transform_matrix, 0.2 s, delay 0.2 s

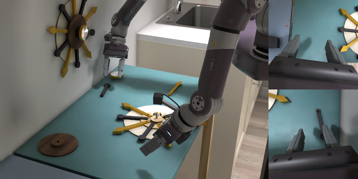R 541 -242 890, 14 53 -84, 97 -26 0, 51. L 409 313 927, 56 -33 -76, -50 -87 1, 70. Base. Camera 482 1223 1550, -2 -89 -45, -100 2 1
right matrix: 0.214 0.966 0.142 0.541 0.810 -0.257 0.527 -0.242 0.546 0.002 -0.838 0.890; gripper: 0.051
left matrix: 0.663 -0.501 0.556 0.409 -0.377 -0.866 -0.329 0.313 0.647 0.009 -0.763 0.927; gripper: 0.070
base: 0.000 0.000 0.000

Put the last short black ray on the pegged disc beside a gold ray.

right matrix: 0.218 0.966 0.142 0.560 0.809 -0.260 0.527 -0.214 0.546 -0.001 -0.838 0.857
left matrix: 0.663 -0.501 0.556 0.410 -0.377 -0.866 -0.329 0.313 0.647 0.009 -0.763 0.927
